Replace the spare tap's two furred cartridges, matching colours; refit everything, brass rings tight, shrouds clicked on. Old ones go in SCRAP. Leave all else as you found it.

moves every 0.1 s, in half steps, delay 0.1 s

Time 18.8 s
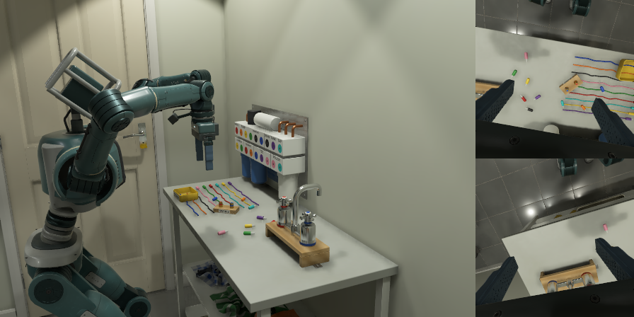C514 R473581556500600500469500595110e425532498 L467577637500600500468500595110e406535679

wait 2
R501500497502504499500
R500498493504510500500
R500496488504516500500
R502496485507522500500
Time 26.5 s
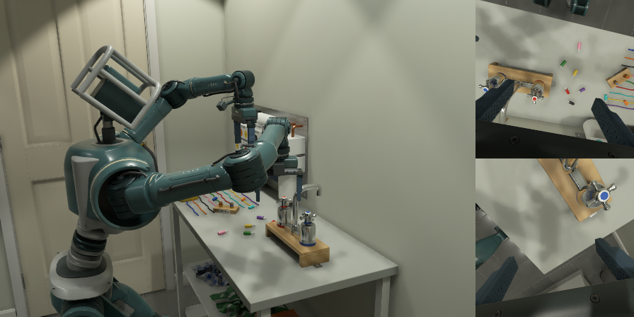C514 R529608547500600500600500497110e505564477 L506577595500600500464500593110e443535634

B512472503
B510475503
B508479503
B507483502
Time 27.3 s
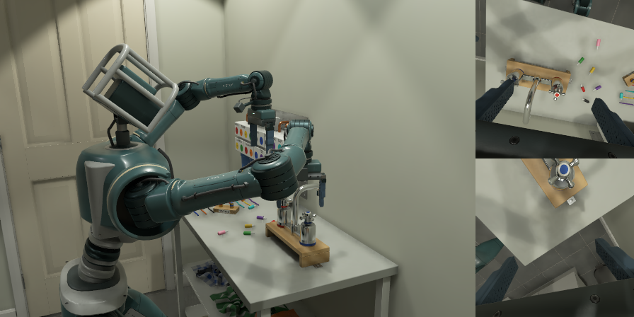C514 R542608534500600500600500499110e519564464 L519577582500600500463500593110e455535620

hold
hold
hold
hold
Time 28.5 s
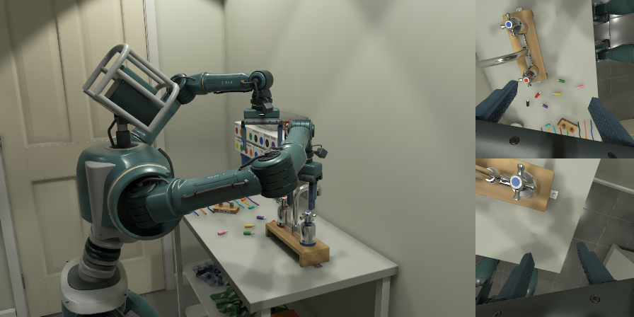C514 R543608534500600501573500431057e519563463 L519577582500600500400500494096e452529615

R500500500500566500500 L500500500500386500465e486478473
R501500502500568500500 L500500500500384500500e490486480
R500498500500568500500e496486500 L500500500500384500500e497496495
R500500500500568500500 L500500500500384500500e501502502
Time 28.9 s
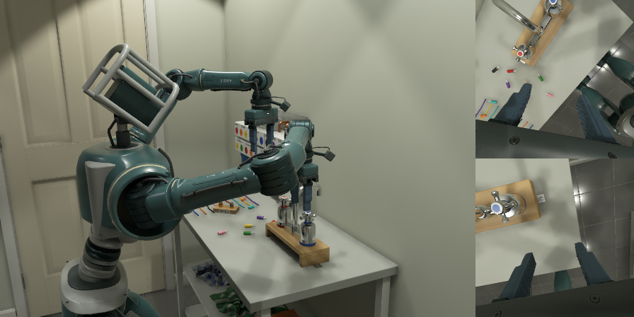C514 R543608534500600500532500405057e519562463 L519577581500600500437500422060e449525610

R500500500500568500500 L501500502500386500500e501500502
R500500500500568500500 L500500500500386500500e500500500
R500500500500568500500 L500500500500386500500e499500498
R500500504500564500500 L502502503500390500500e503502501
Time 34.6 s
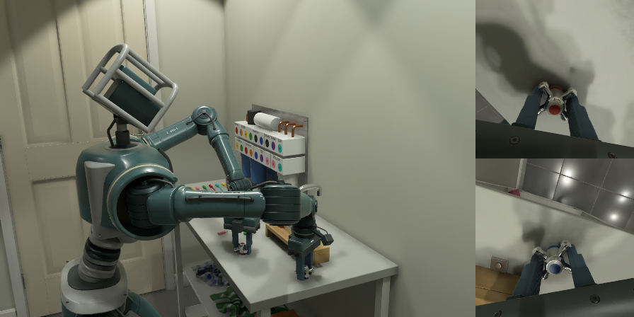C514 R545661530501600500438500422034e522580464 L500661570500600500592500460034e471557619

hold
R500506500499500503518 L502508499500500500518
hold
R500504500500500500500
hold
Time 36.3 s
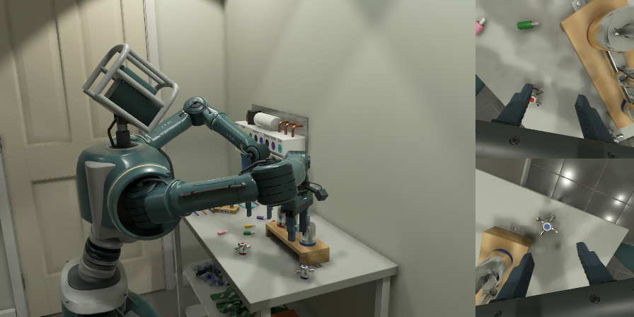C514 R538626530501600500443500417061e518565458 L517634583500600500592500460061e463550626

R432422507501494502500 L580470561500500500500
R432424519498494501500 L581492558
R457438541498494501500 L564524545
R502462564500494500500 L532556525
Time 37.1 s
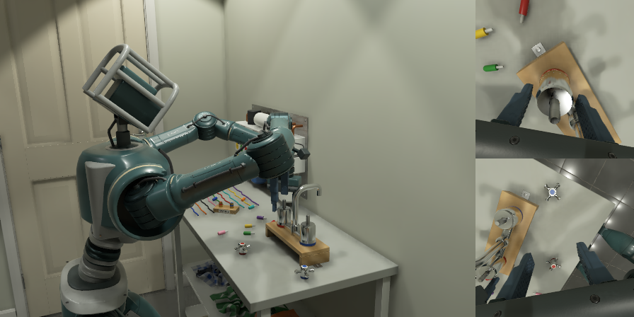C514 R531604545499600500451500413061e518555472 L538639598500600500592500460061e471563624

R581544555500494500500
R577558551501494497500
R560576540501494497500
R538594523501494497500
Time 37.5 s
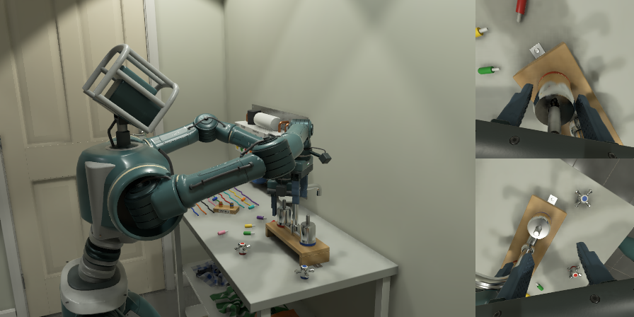C514 R547613558499600500455499411061e520561488 L538642598500600500592500460061e471565624

R520598509502494499500e510544513
R508592502e507536500
R503578501502496499500
R501564497499496498500
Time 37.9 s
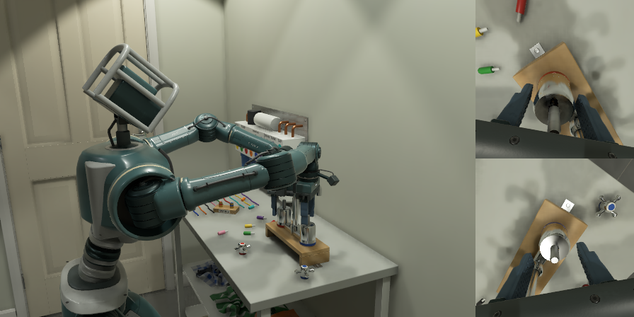C514 R552632561499600500458500409061e522570493 L538642598500600500592500460061e471564624

R501540497
R500518500
hold
R500500500
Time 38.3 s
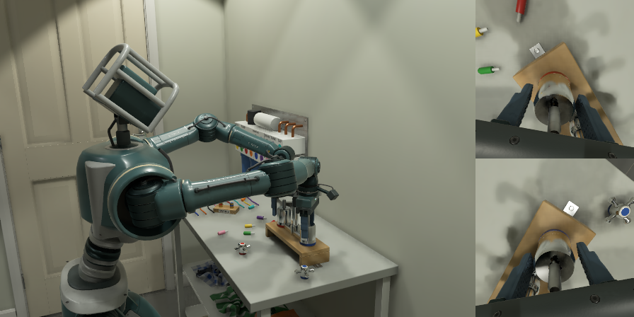C514 R552641561500600500460500408061e523574493 L538642598500600500592500460061e471564624

hold
L499500498
hold
R500500500500500500460 L501500497500500500460
R500500500500500500460 L501500497500500500460
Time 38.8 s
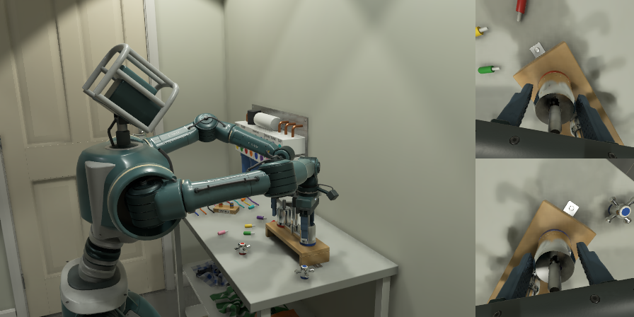C514 R552641561500600500460500408061e523574493 L538642598500600500592500460061e471564624

R500500500500500500460 L499500498500500500460
R500500500500500500460 L500500500500500500460
R500500500500500500490 L500500500500500500490
R500500500500500500490 L500500500499500498490
R500490500500500500490 L500490500500500500490
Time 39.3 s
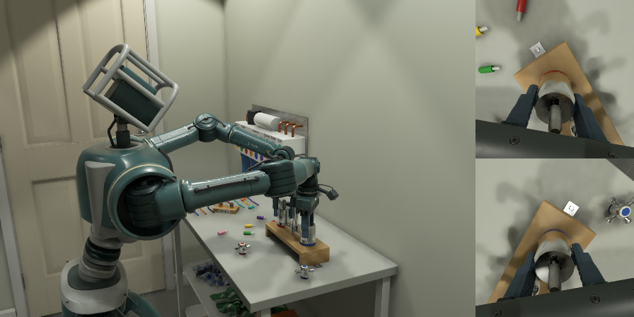C514 R552641561500600500460500408049e523574493 L538642598500600500592500460048e471564624

R500474500 L500472500
R500448500 L500448500
R500434500 L499430498
R500420500 L497420499
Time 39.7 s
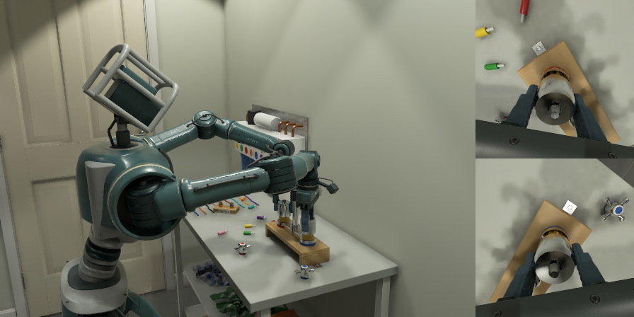C514 R552634561500600500460500408049e523572493 L538635598500600500592500460048e470562624

R497404499 L494404499e482452494
R472420494 L470422497e470450509
R434462485 L432470493e452456537
R408510477 L403520492e444468554
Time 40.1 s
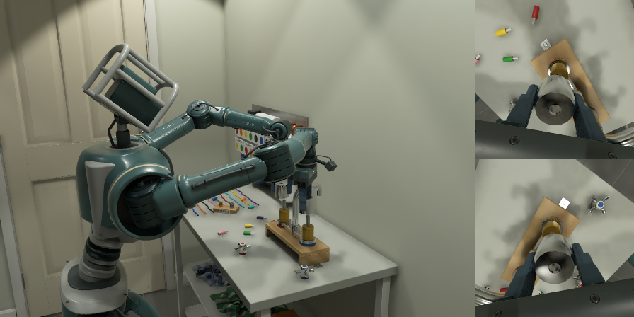C514 R548618560500600500460500408049e521563491 L534619597500600501592500460048e466553624

R400536475 L395544490e446478553
R403556476 L399558490e456490544
R411568478 L408566492e466498536
R419578480 L415574492
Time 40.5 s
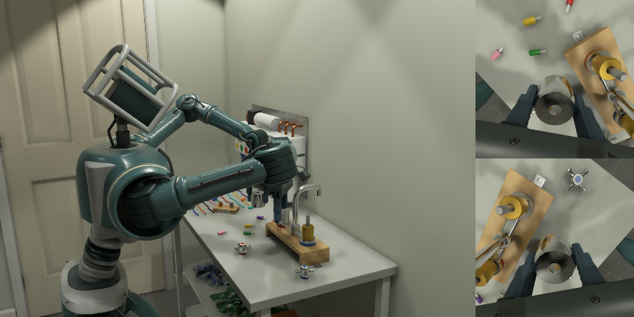C514 R528626555501600500460500408049e521562482 L513628595500600500592500460048e455547634

R430588482 L419582491e487524529
R449592487 L430588494e497540530
R470592493 L447586495e505554527
R486584497 L466578498e511558521
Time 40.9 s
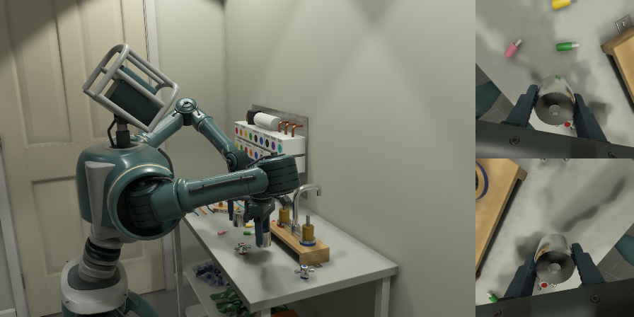C514 R515644552500600500460500408049e523568480 L497645594500600500592500460048e452552641

R494568499 L482566497e515554512
R500550500 L493550500e511546510
R500534500 L497536499e507538507
R500520500 L500520500e505526504
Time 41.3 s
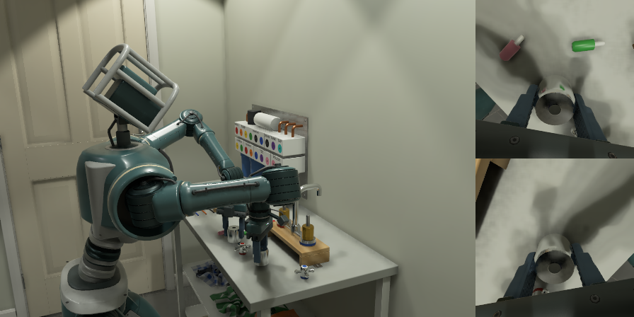C514 R514658552500600500460500409049e524576482 L493658593500600500592500460048e454563644

R500508500 L500508500
hold
hold
R502506499500500500513 L500506500500500500513
hold
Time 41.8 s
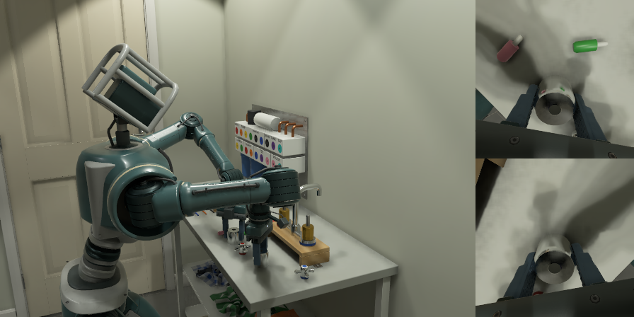C514 R514659552500600500460500409049e524577483 L493659593500600500592500460048e454566645

hold
hold
R498494501 L500494500
R500466500500508500500 L500468500500510500500
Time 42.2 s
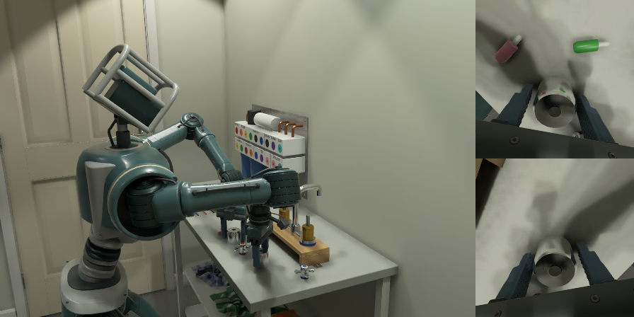C514 R514659552500600500460500409062e524577483 L493660593500600500592500460061e455566645

R500434500500516500489 L503438501500524500500
R500408500502524499500e492448486 L510416501500534500500
R500396500500528500500e489440486 L520410502500536500489
R503390501500528500500 L544418503500538500500
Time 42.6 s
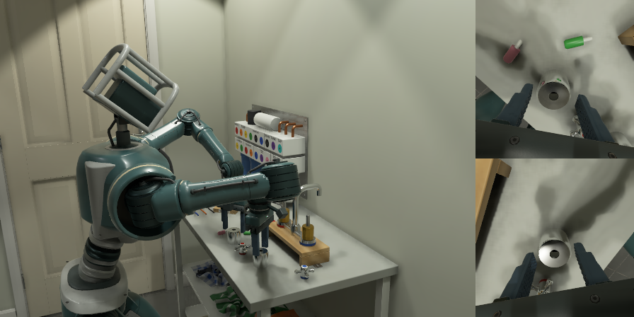C514 R514648552500600500450500413051e523571480 L494649593500600500585500447061e451561646

R504390500500528500500 L570434506500538500500
R509390499500530500500 L585450508500538500500
R516392499500530500500 L591460510500538500500
R530398503500530500500 L595468509500540500500
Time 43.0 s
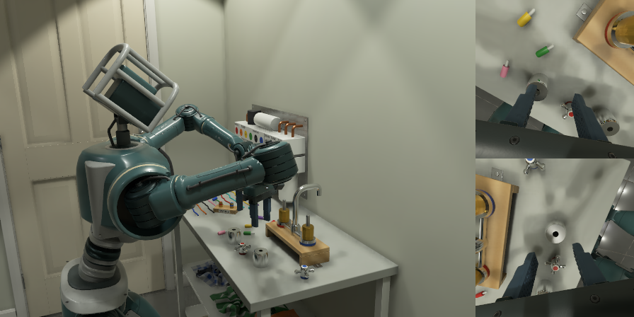C514 R515624551500600500433500425051e520559477 L507634595500600500567500426050e453558643

R547408508500528500500 L598476510500540500500
R572434517500528500500 L601488510499538498500
R592466523498528501500 L596502511499538498500
R601500527498530501500 L574530508499536498500
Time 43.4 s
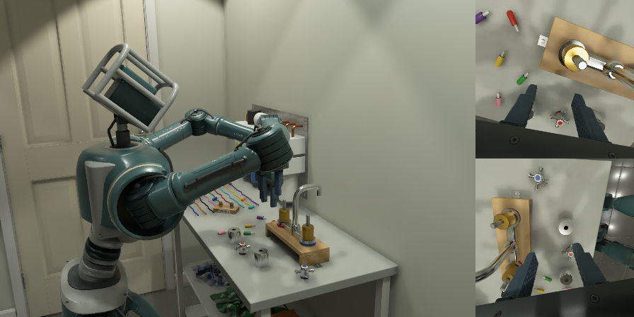C514 R525605553500600500419501441051e517552478 L527629597500600500545500410050e463562634

R600526528500530500500 L545554505502534499500
R591552526502528499500 L521562503502528499500
R578574522501528497500 L506552501501520497500
R552594515501528497500 L501532502501512497500
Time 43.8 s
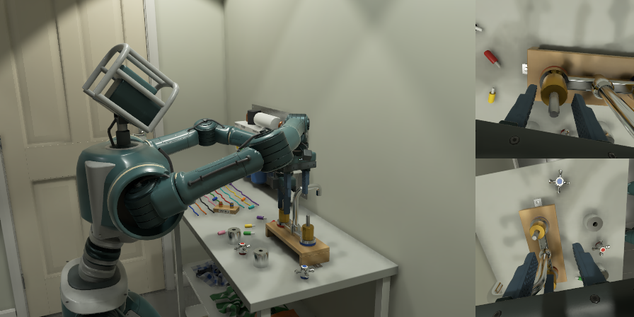C514 R545609558499600500409499460051e519557488 L538638598499600500522500402050e470570627

R527604509501528497500
R511602503499526498500e508538509 L500500500500500500500
R503590501499522498500 Le501494497
R498572501502518499500
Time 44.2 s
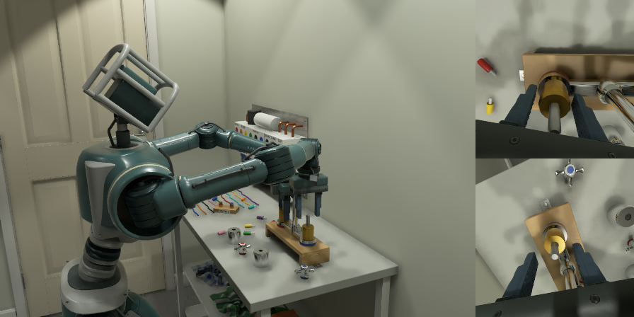C514 R552629560500600500402499479051e521566493 L538642598500600500516500401050e471572628

R498556501502514499500
R500530500500508500500
R500510500
hold
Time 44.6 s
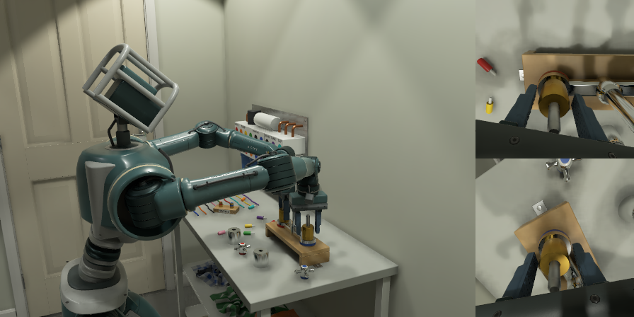C514 R552641561500600500401500489051e522571494 L538642598500600500517500401050e471571628

R500500500
R500500500500500500460 L500502500500500500460
R500500500500500500460 L500500500500500500460
R500500500500500500460 L500500500500500500460
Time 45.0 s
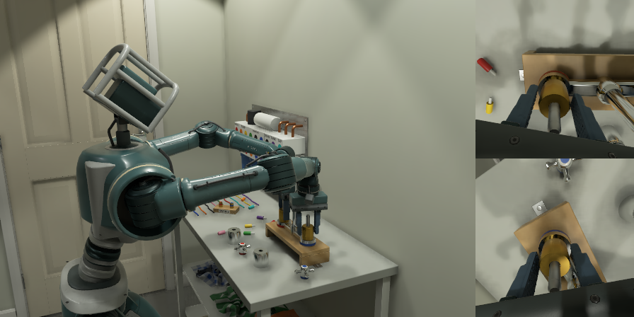C514 R552641561500600500401500489040e522571494 L538642598500600500517500401043e471571628

R500500500500500500464 L500500500500500500461
hold
hold
R500500500500492500500 L502500499500492500500
R500500500500454500500 L502500499500454500500
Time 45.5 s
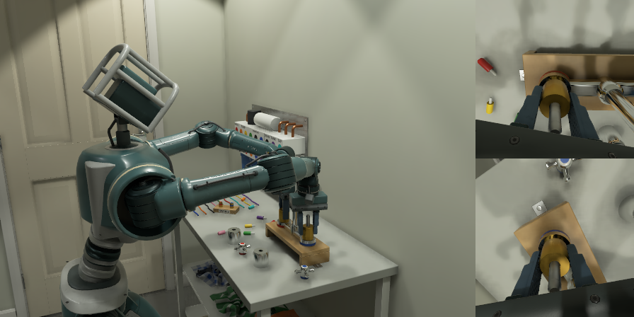C514 R552641561500600500401500489036e522571494 L538642598500600500517500401036e471571628

R500500500500410500500 L502500499500410500500
R500500500500386500500 L502500499500386500500
R500500500499384503500 L502500499500382500500
R500500500499384503500 L500500500500382500500
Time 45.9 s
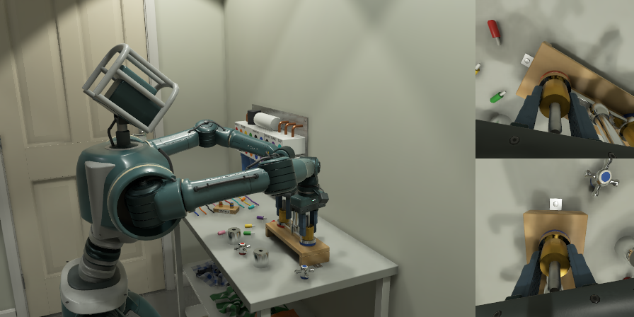C514 R552641561500600500426500433036e523573493 L538642598500600500571500430036e471570627

R500500500498384501500 L500500500500382500500
R500500500498384501500 L500500500500384500500e501480490
R499500498498382501500 L500500500500384500500
R499500498497382502500 L500500500500384500500
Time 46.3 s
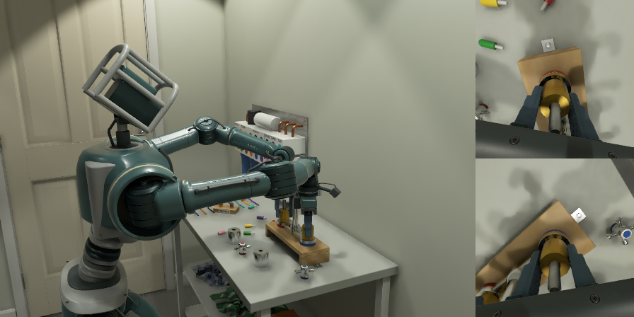C514 R552641561501600501499501400036e523575492 L538642598500600500600500506036e471567626

R499502498497398502510 L500500500500398500510
R499502498498478501509 L500500500500476500509
R500500500498562501500 L500500500500560500500
R500498500498606501500e497486507 L500500500500606500500
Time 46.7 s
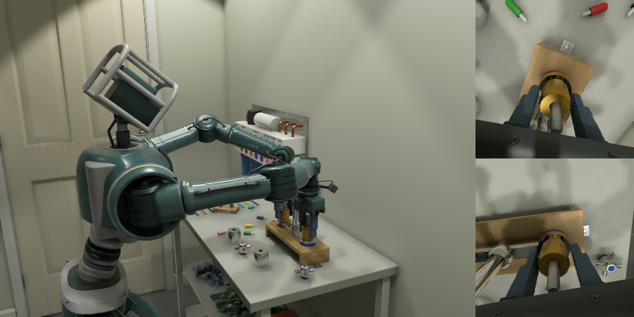C514 R552641560500600501539501408045e523576491 L538642598500600500589500545045e471565624

R498500501500616500500 L500500500500616500500
R500500500499616498500 L500500500500616500500
R500500500499616498500 L500500500500616500500
R500500500500616500500 L500500500500616500500
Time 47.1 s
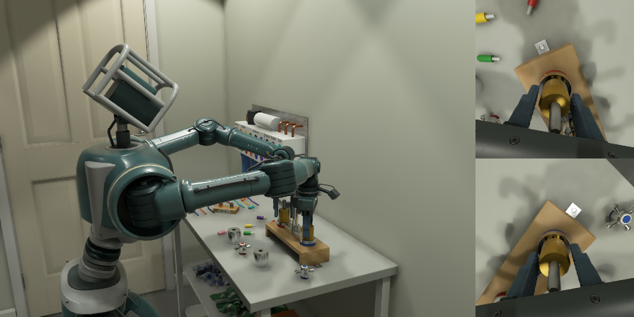C514 R552641561500600500459500409045e523574492 L538642598500600500594500465045e471568626

R500500500502616499500 L500500500500616500500
R502500499500616500500 L500500500500616500500
R500500500500600500460 L500500500499602498460e501502502
R500500500500524500460 L500502500500524500460
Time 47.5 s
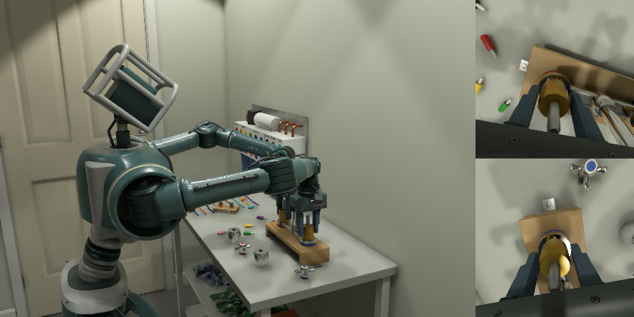C514 R552641561500600500405500468044e523573493 L538642598500600500538500407045e471571627

R500500500500438500461 L500500500500438500460
R500500500500394500500 L499500498500394500463
R500500500500384500500e501502497 L500500500500384500500
R500500500498384501500 L500500500500382500500
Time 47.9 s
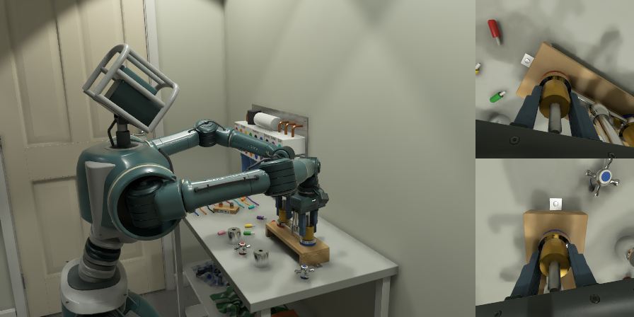C514 R552641561500600500425500433037e523573493 L538642598500600500571500430036e471570627

R500500500498384501500 L500500500500382500500
R500500500498384501500 L500500500500384500500
R500500500498384501500 L499500498500384500500
R499500498498384501500 L499500498500384500500
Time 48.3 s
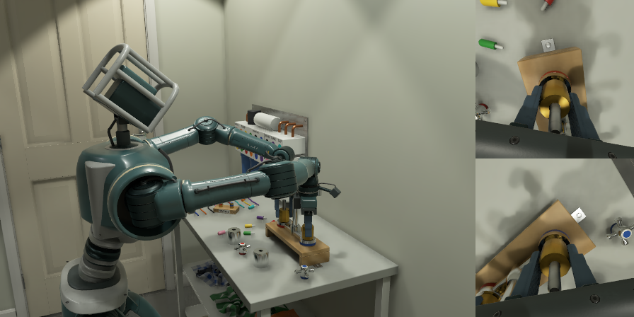C514 R552641561500600501500501400037e523575492 L538642598500600500600500507036e471567626

R499500498498398501510 L499500498500400500510
R499500498498476501508 L500500500500478500508
R500500500498562501500 L500500500500562500500
R501500502500608500500 L501500502500606500500
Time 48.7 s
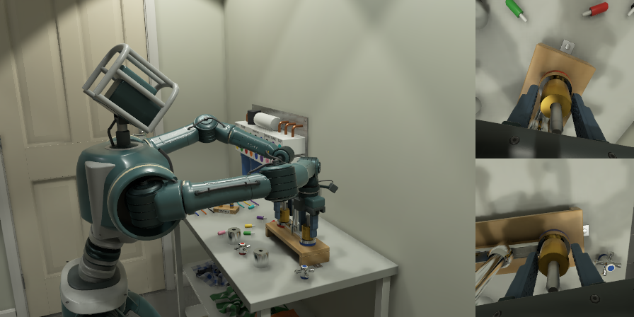C514 R552641560500600501539501408047e523576492 L538642598500600500589500545044e471565625

R500500500499616498500 L501500502500614500500
R499500498499614498500e498486504 L500500500500616500500
R498500501500616500500 L500500500500616500500
R500500500500616500500 L500500500500616500500
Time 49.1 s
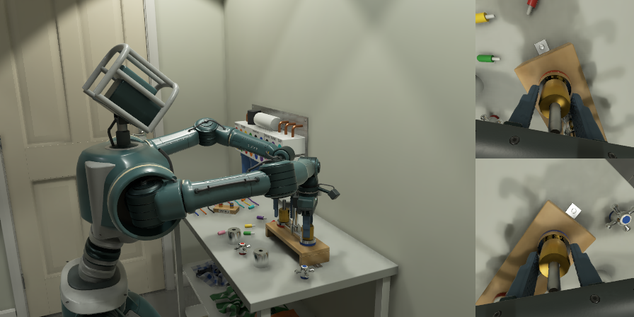C514 R552641561500600500459500409045e523574492 L538642598500600500594500465044e471569626

R502500499500616500500 L500500500500616500500e499506503
R500500500502616499500 L500500500499616498500
R500500500502608499500 L500500500499608498500
R500500500500570500500 L500502500500570500500
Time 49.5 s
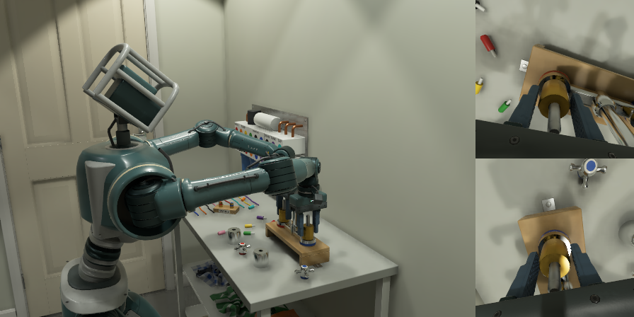C514 R552641561500600500405500469045e523572493 L538642598500600500537500407044e471570627

L500500500
R500500500500504500500 L500500500500504500500
hold
R500500500500492500460 L500500500500492500460
